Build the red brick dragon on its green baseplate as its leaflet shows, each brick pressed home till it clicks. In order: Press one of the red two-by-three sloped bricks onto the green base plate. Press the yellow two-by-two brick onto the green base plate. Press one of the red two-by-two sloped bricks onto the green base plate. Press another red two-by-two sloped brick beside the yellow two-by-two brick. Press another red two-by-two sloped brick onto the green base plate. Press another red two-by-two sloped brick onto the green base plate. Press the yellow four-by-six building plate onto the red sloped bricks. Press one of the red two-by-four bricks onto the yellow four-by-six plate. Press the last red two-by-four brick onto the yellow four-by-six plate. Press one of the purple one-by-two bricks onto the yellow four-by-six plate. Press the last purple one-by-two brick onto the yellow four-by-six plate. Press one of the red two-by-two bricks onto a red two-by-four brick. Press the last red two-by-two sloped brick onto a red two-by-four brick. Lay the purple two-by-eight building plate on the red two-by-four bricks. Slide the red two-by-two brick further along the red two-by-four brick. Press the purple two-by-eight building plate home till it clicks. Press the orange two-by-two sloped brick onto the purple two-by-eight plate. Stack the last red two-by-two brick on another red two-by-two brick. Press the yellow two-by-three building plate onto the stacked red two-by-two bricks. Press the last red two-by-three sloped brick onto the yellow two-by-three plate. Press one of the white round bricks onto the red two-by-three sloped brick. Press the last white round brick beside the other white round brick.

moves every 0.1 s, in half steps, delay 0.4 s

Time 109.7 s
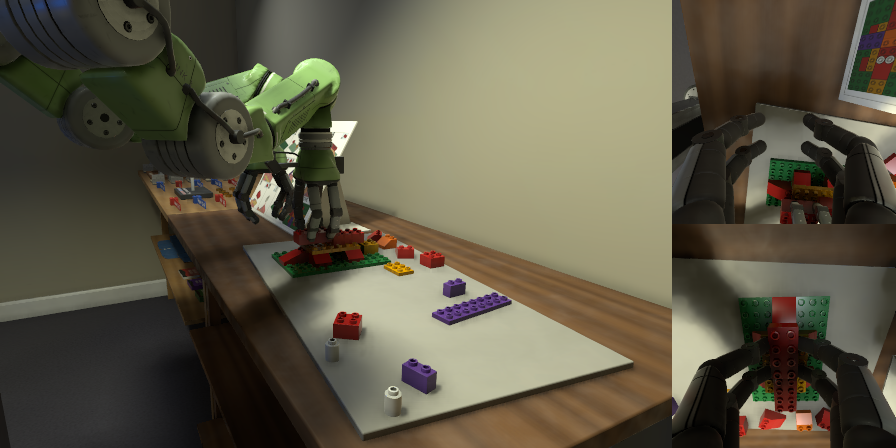C513 R490549449500600499459501591025t518479646i518521646m482521646r482479646e460504381 L462548479500600500587500549041t518528647i518471647m482472647r482529647e405499429

R499506498
R499510496
R498518494
R495528493
R495536491
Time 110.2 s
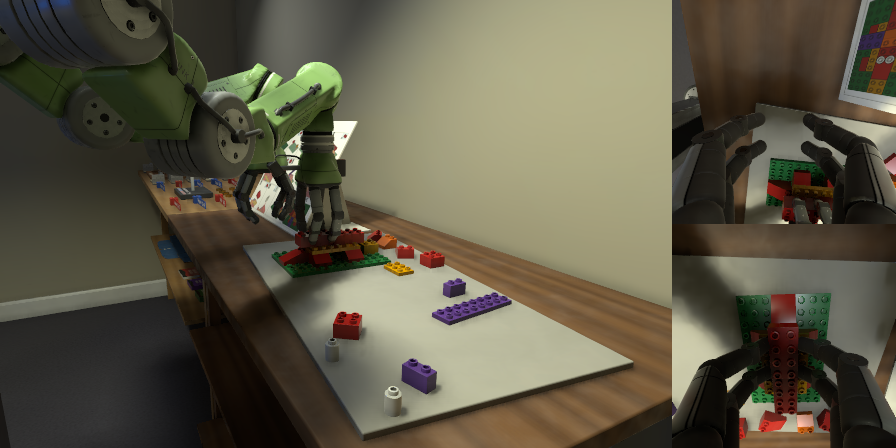C513 R491550450500600499459501591025t518479646i518521645m482521646r482479646e460504381 L462548479500600500587500549041t518528647i518471647m482472647r482529647e405499429

R494540489
R496542489
R496540489
R497530491
R497518492
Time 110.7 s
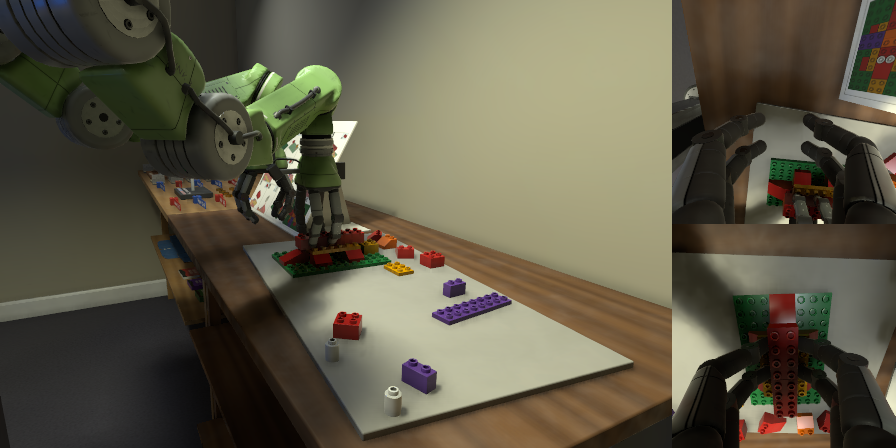C513 R491552450501600500459500591025t518479645i518520645m482520645r482479645e460504381 L462547479500600500587500549041t518528647i518471647m482472647r482529647e405499429

R498508494
R499502496
R499500496
hold
hold
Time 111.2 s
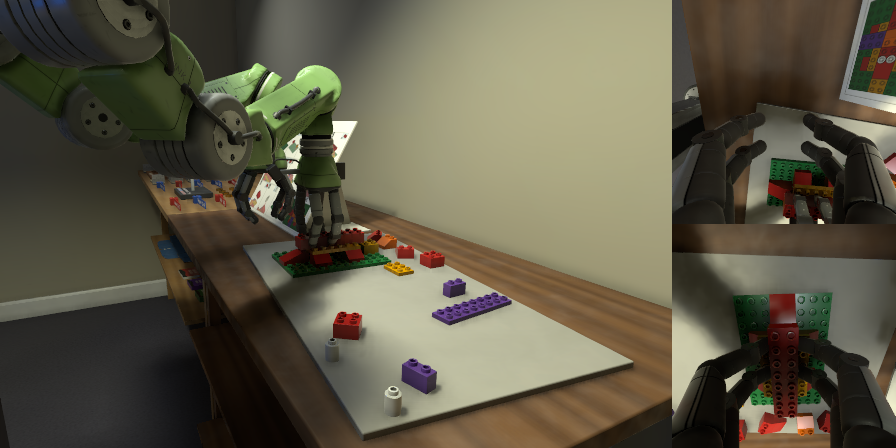C513 R491552450500600500459500591025t518480645i518520645m482521645r482480645e460504381 L462548479500600500587500549041t518528647i518471647m482472647r482529647e405499429

R497500497t500517493i500475490m500474489r500525489 L490494518
R499498496t500506498i500491497m500491497r500509497 L482492538
R499496496t500499500i500501500m500501500r500500501 L481496543
Rt500499500i500501500r500499500 L483504536
Rt500498500i500501500m500501500r500499500 L488504521
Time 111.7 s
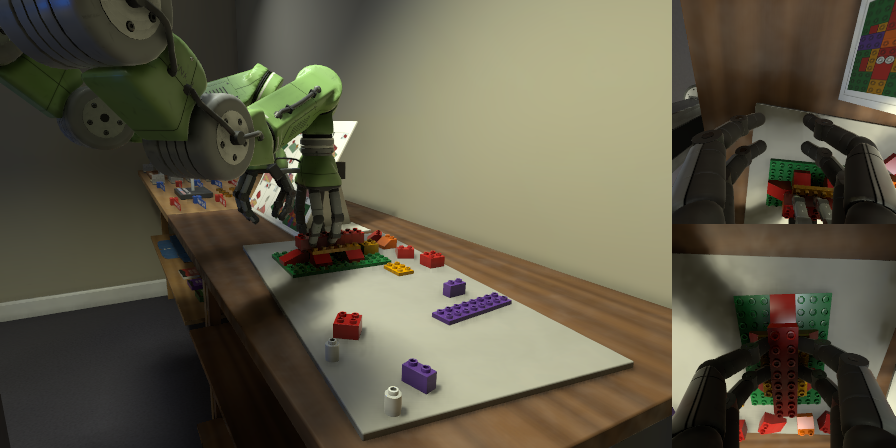C513 R491552450500600499459501591025t518479645i518520645m482521646r482480645e460504381 L462548479500600500587500549041t518528647i518471647m482472647r482529647e405499429

R499492498t500498500i500501500m500501500r500498500
R501476496t500498500i500502500m500502500r500498500
R504460486
R513456453500496500500t500499500i500502500m500503500r500497500
R527462419500492500500t500498500i500503500m500504500r500497500
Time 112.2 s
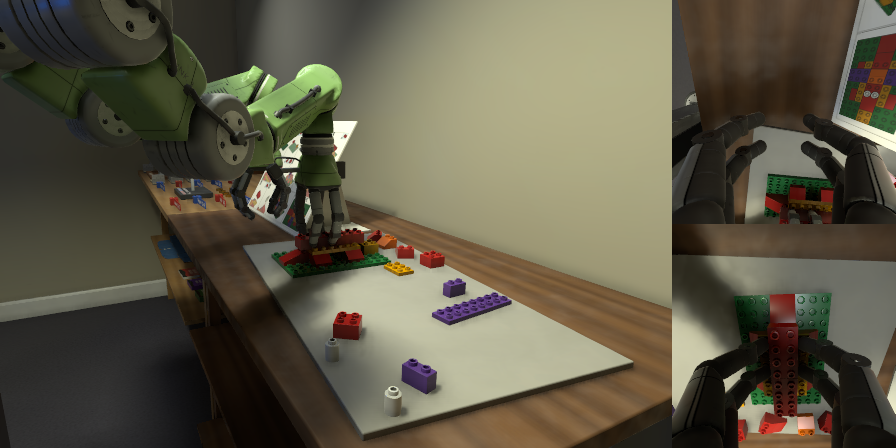C513 R491551449500600499459501591031t518476646i518523645m482523646r482477646e460504381 L458548489500600500587500550041t518528647i518471647m482472647r482529647e407498432

R535476394500490500500t500497501i500503501r500497501
R538486385500490500500i500503501
R539492381498490501500t500498501r500498501
R539496381498490501500
R539500382498490501500i500501500r500499500
